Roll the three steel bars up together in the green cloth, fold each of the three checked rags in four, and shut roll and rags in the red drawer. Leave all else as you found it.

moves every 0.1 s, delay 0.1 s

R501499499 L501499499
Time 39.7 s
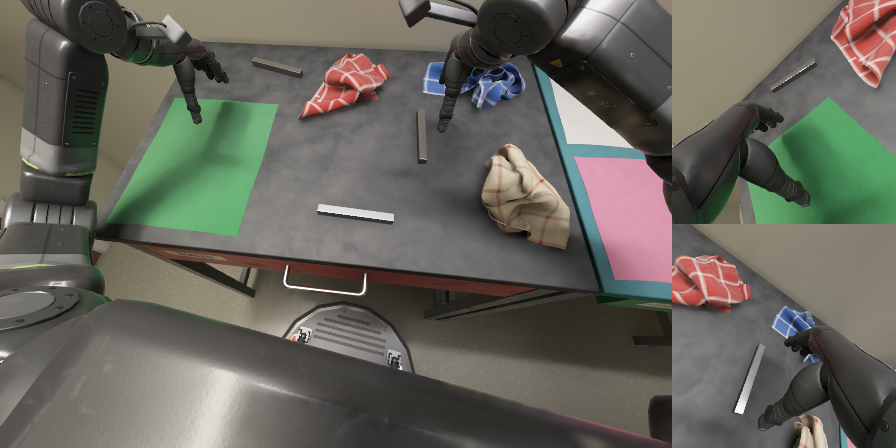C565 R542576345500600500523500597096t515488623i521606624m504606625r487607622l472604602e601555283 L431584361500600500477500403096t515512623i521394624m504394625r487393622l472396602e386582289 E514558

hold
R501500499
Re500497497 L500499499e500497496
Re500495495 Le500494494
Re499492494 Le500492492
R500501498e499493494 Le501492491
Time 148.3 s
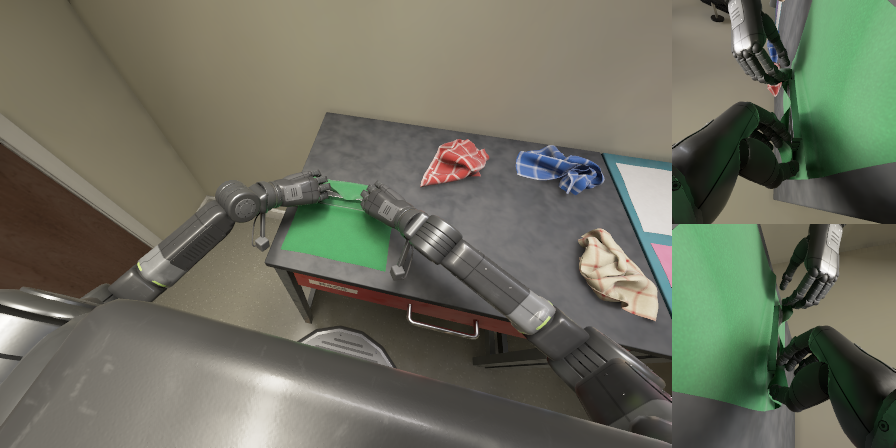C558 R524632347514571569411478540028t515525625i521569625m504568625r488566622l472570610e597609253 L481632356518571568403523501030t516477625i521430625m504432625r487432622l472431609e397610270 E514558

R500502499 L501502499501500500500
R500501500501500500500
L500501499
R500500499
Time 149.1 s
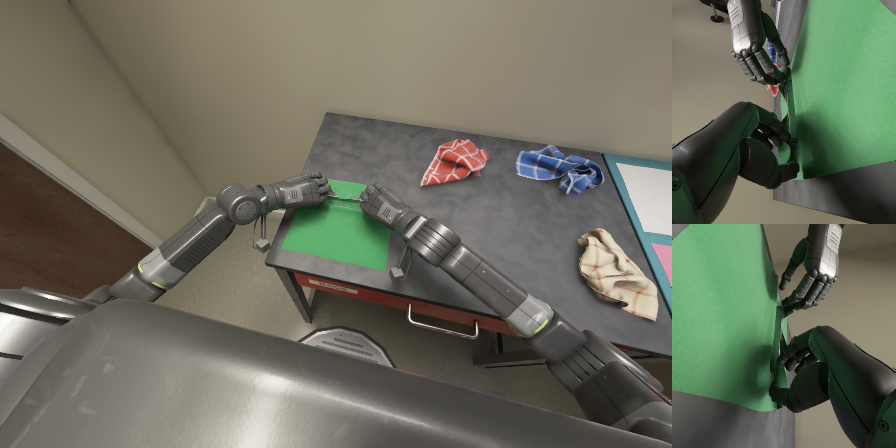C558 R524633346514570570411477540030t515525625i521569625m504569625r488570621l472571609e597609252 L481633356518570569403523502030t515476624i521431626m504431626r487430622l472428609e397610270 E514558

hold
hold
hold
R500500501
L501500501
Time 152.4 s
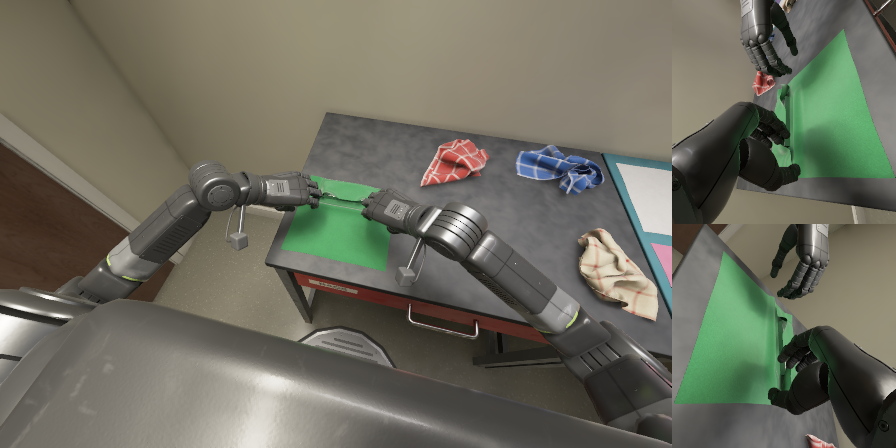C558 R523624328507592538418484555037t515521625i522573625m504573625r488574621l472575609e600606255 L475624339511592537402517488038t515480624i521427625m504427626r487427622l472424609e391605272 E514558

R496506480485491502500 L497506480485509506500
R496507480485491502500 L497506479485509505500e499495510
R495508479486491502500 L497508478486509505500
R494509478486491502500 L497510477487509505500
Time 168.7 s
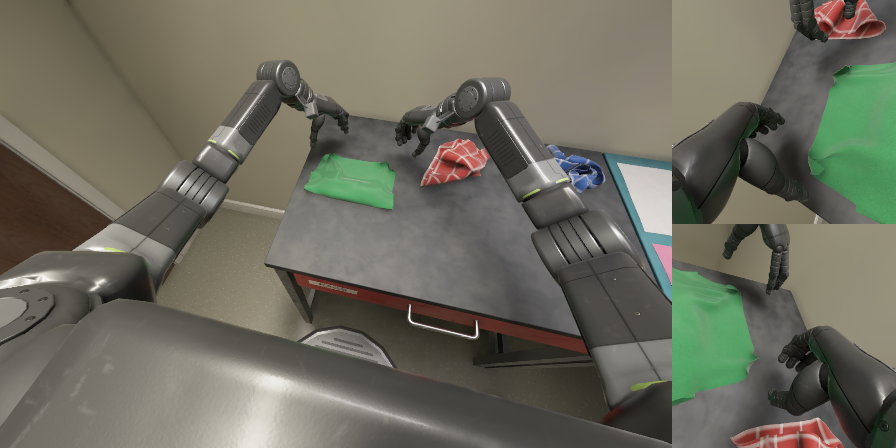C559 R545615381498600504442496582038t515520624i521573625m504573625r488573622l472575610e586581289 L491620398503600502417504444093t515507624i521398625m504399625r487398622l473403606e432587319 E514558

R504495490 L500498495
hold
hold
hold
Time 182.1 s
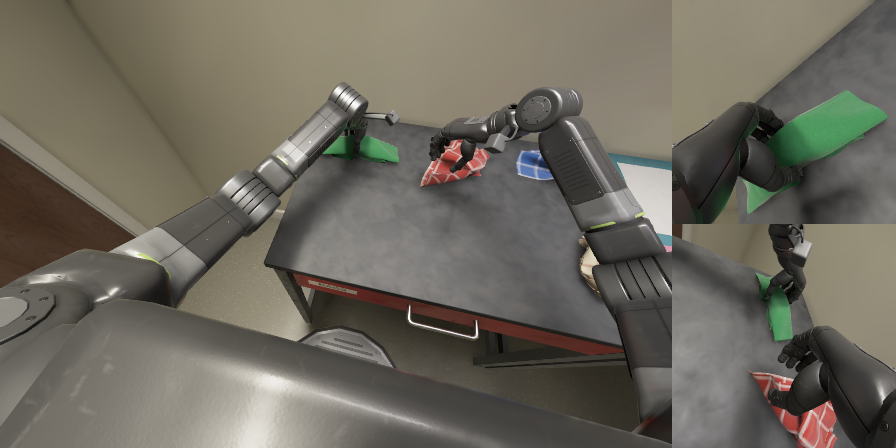C559 R563611364498600503433496575038t515520624i521573625m504573625r488573622l472575610e604583274 L513631401500600500475500403045t518482625i520421626m504422626r487424621l472428609e455591317 E514558

L500498504
hold
hold
hold
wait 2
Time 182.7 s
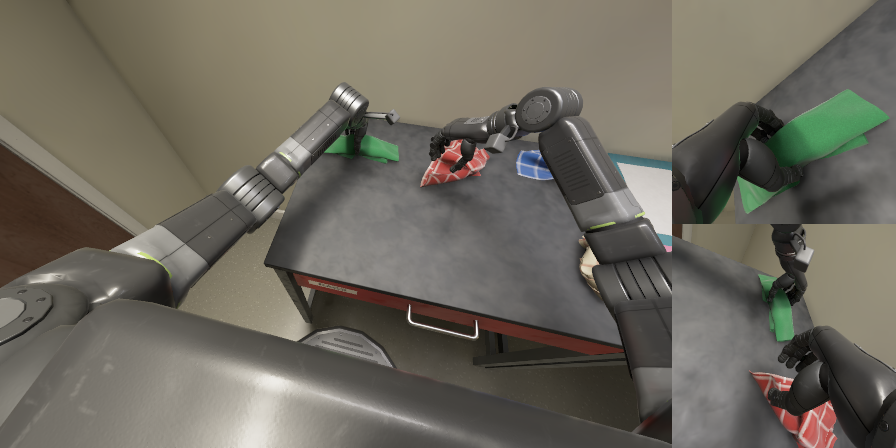C559 R563611364498600503433496575038t515520624i521573625m504573625r487573622l472575610e604583274 L513632403500600500475501403045t518482625i520421626m504422626r487424621l472428609e457589317 E514558

L500498499
L500500500
L500502502
L500503502
L500503502
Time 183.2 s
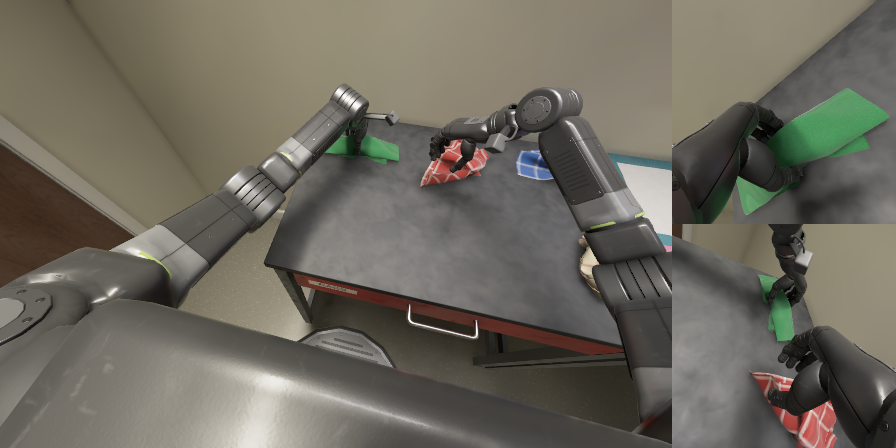C559 R563611364498600503433496575038t515520624i521573625m504573625r487573622l472575610e604583275 L513633404500600501475501403046t518482625i520421626m504422626r487424621l472428609e458589318 E514558

L500502501
hold
hold
hold
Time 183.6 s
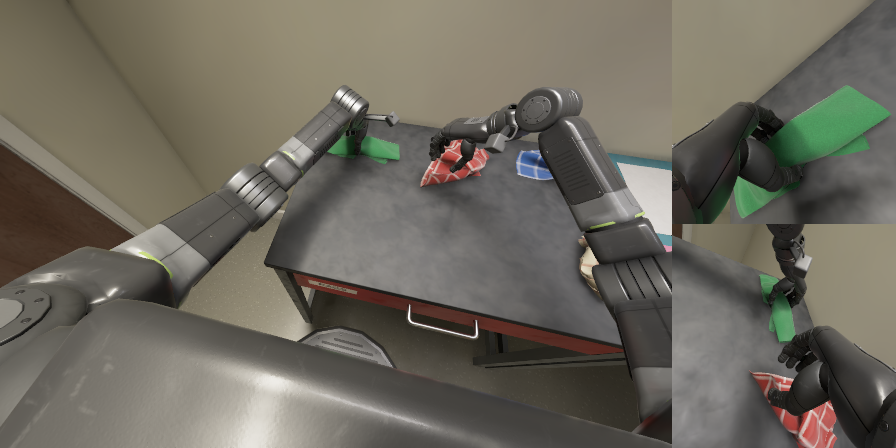C559 R563611364498600503433496575038t515520624i521573625m504573625r488573622l472575610e604583275 L514634405500600501475501403045t518482625i520421626m504422626r487424621l472428609e459588318 E514558

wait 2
L499501499t501463488i501522496m500512497r500503500l500499500
Lt499482496i501509499m500502499r500495501l500494501
Lt497506500i501494500m500491500r500488501l500482500
Lt497515500i501489500m500488500r500486500l500481498
L499500499t498518499i500489499m500488499r500489499
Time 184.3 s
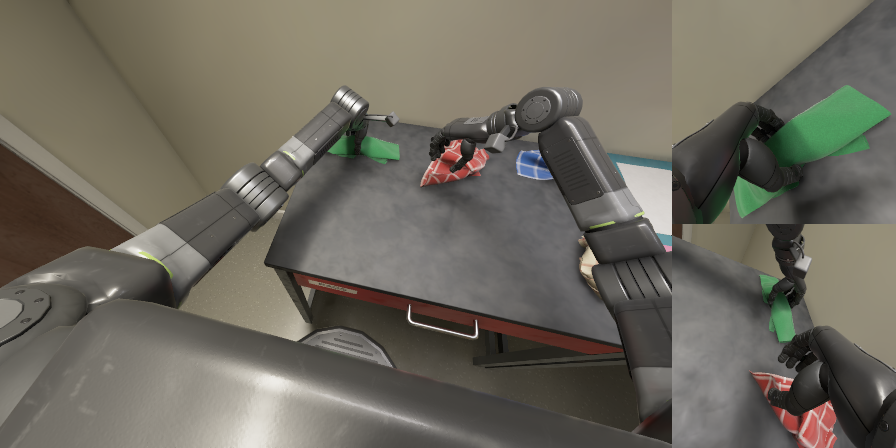C559 R563611364498600503433496575038t515520624i521573625m504573625r488573622l472575610e604583275 L514634405500600500475500403047t517482624i521419626m504419626r487419622l472420611e459588318 E514558

Lt499513499m500494499
Lt500504500i500498500m500498500r500498500
hold
Lt500499500
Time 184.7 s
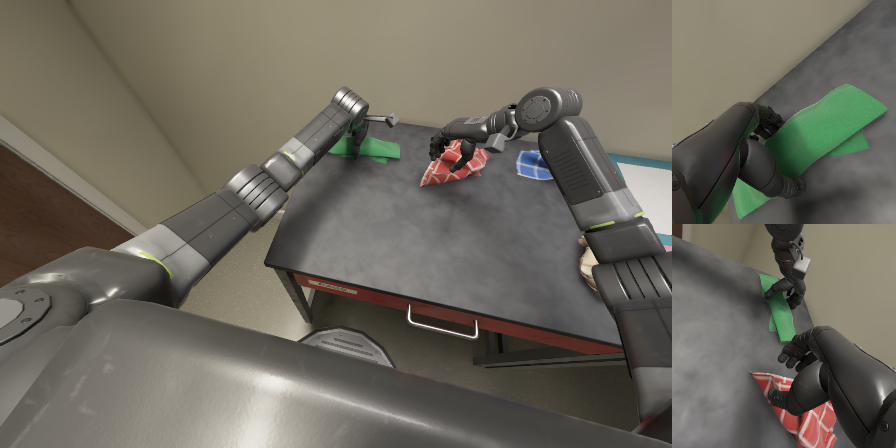C559 R563611364498600503433496575038t515520624i521573625m504573625r488573622l472575610e604583275 L514635405500600501475501403075t515498624i521408625m504409625r487408621l473411609e459588318 E514558

Lt500499500i500501500m500501500
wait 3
L499492499
L499484499
L499475499
L499472498t500497500i500502500m500503500r500503500l500501500
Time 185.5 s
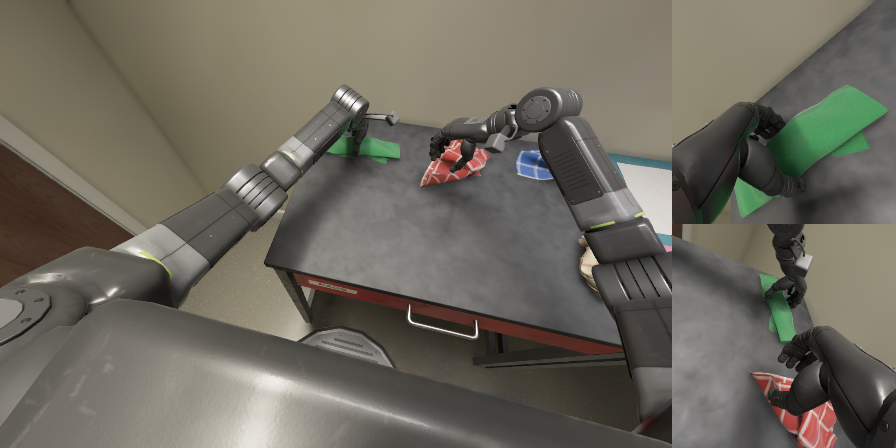C559 R563611364498600503433496575038t515520624i521573625m504573625r488573622l472575610e604583275 L514632405500600501475501403073t515497624i521409626m504409625r487408622l473411609e459588318 E514558

L498472497500504500500t500492500i500508500m500508500r500508500l500503500
L498475496500508500500t500497500i500501500m500501500r500506500l499501500e491493506
L497478492500512500500t501484500i500508500m500504500r500506500l499501499e486496504
L496480487500515500500t500497500i500503500m500504500l499498499
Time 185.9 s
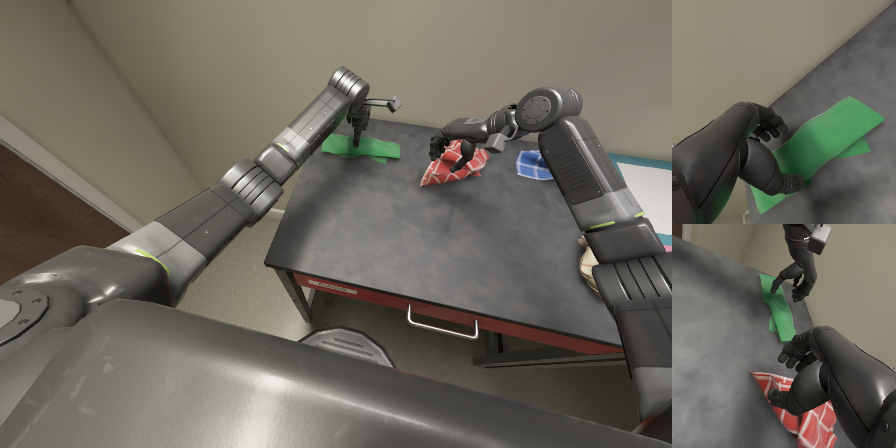C559 R563611364497600503433496575038t515520624i521573625m504573625r488573622l472575610e604583275 L513623404500600501471501404062t515492624i521414626m504415625r487414622l474416611e457586320 E514558

L494483481500517500500t500497500i500504500r500504500l499497498
L493484477500517500500t500498500i500502500m500501500l499498498
L493487475500515500500t501483497i500509499m500503499l499499498
L494490474499514500500t499500500i500502500m500502500l499495498
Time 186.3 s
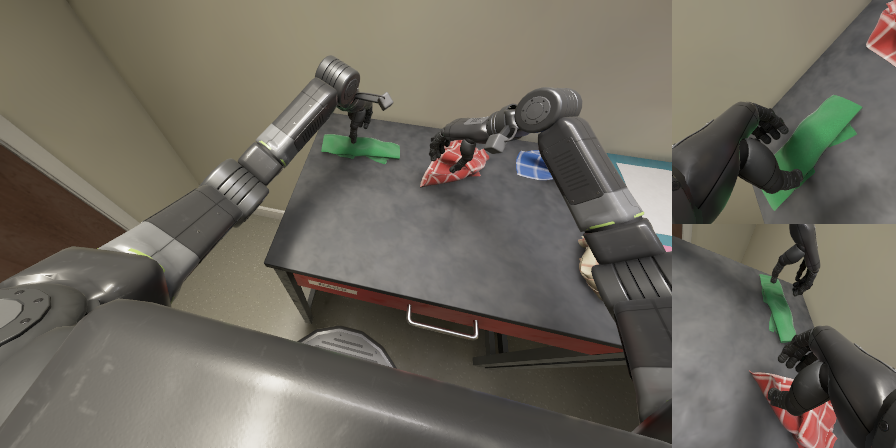C559 R563611364497600503433496575038t515520624i521573625m504573625r487573622l472575610e604584275 L512617398500600501452501412053t515487625i521418626m504418625r487418622l473417611e449588320 E514558

L494494478499511500500t499505500l500500499
L495496483499509500500t499510501l500501500
L497497490
hold
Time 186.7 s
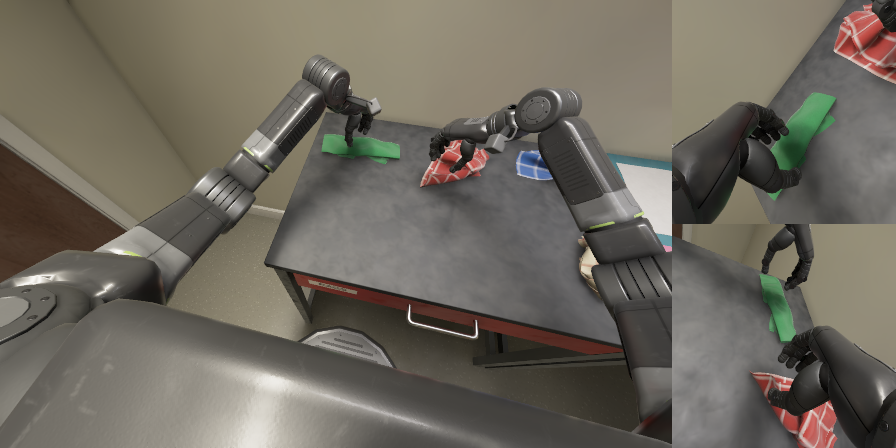C558 R563611364498600503433496575038t515520624i521573625m504573625r488573622l472575610e604584275 L510614390500600501439501420050t515486624i521420626m504420625r487419622l473417609e443591318 E514558

hold
hold
R508498495499499501500 L507499496500496500500t500494500i500505500m500505500r500505500l500504500
R517497491499498502500 L515500491500492500500
R529497485498497504500 L526501485500487500500i500505500m500505500r500505500l500504500
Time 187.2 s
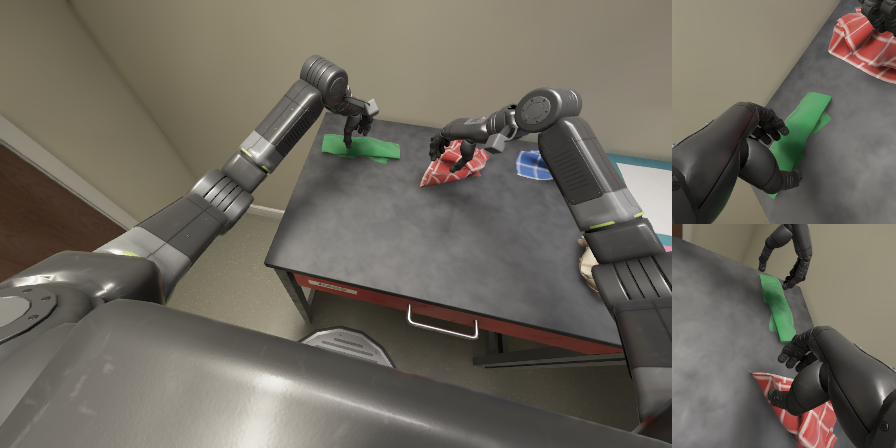C559 R564611364497600503433496574038t515520624i521573625m504573625r488573622l472575610e604583275 L510614389500600500439500421050t515486624i521421626m504421625r487420622l473418609e443591318 E514558

R534496480498497505500 L533502482501484500500t501491499i500504499m500502499r500503500l500503500
R537496476497496506500 L537503481501482500500t500499500i500501500m500501500l500502500
R536496475497496506500 L537505480500482500500
R535495474497496506500 L537506481500481500500
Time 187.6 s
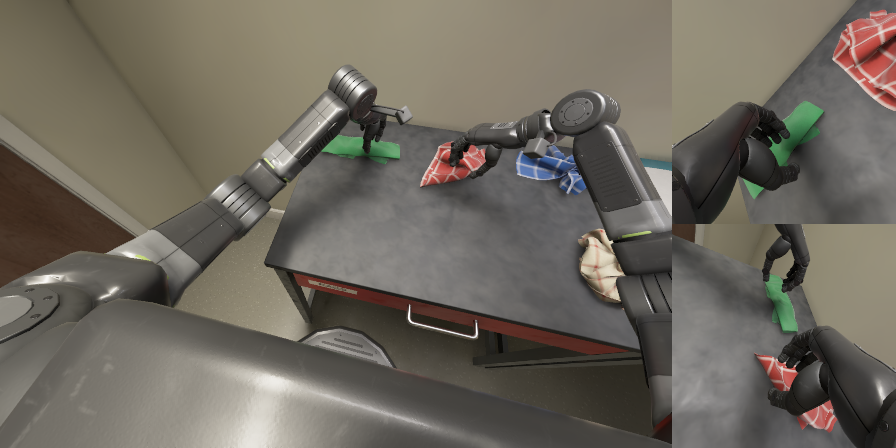C558 R575610357491600500431494572038t515520624i521573625m504573625r488573622l472575610e610583268 L522615384500600501455501411036t515477624i521427625m504426625r487425622l472423609e452593316 E514558

R533495473497496505500t500497500i500503500m500503500r500503500l500503500 L538506481500481500500
R532495472498495506500t500492500i500508500m500509500r500509500l501508500 L538507481501482500500e534492496
R530495470498495506500t500488500i500512500m500512500r500512500l500512500 L538508481501484500500e530485500
R528495467498495507500i500509500 L538511482501485500500e530480502
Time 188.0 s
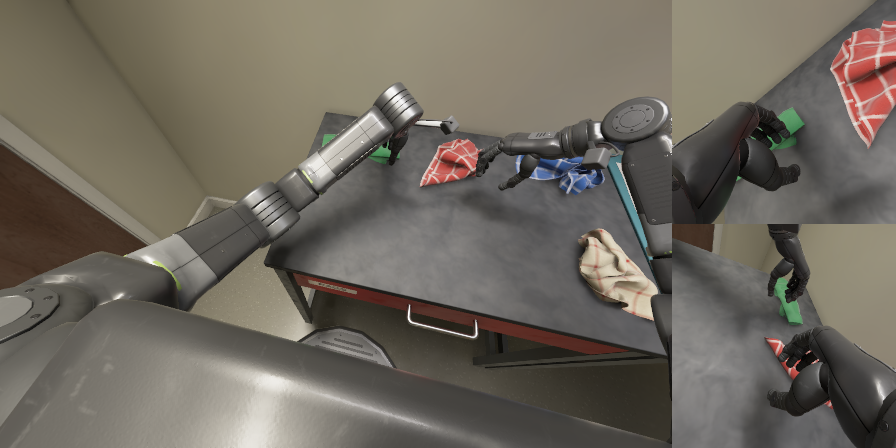C558 R588608348484599496427491568044t515518624i521576625m504576625r487577622l472579610e616582261 L536618377500600500478501402039t515480624i521426626m504426625r487425622l472423609e465593313 E514558

R526494465498495507500 L538512482500485499500e535477500
R523495465498495506500 L536513484500486499500e536477497
R520495467498496506500e512494477 L533512485500487499500e536476494
R514496473498497505500 L526510488500490500500e532478493
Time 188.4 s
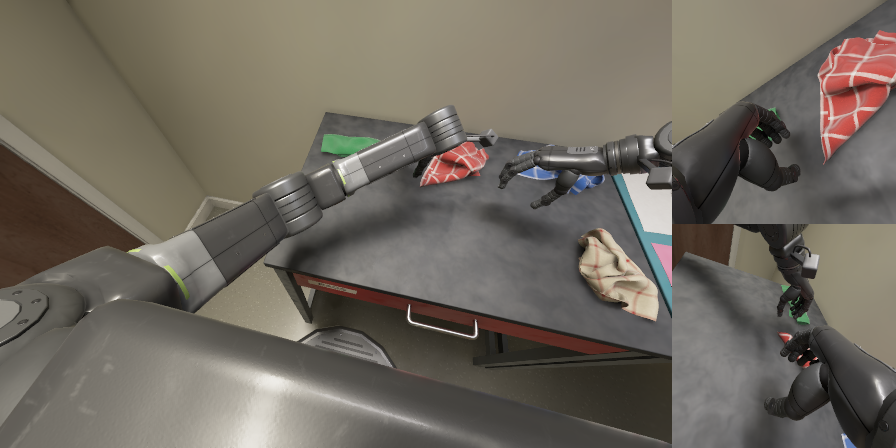C558 R598607335476597493424486563062t515508624i521585625m504585625r487586622l472588610e620581252 L550623371500600501497501400039t515480624i521426626m504426625r487425622l472423609e477585313 E514558

R510497480498498503500 L518507491500493500500e525482494
R504497488499498501500 L509503495500496500500e515489496
R501498495
hold
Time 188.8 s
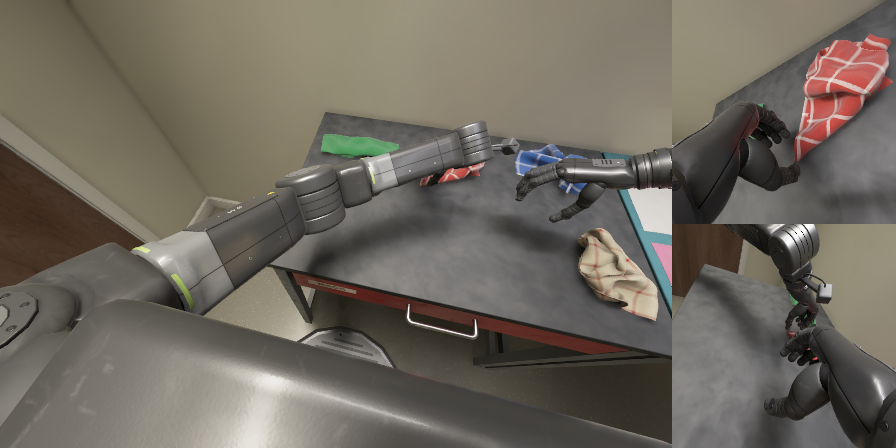C558 R603606327472595490423483561062t515508624i521585625m504585625r487586622l472588610e623579246 L558626368500600501508501400039t515480624i521426626m504426625r487425622l472423609e486578311 E514558

hold
hold
L497502501
L496505502e499498501
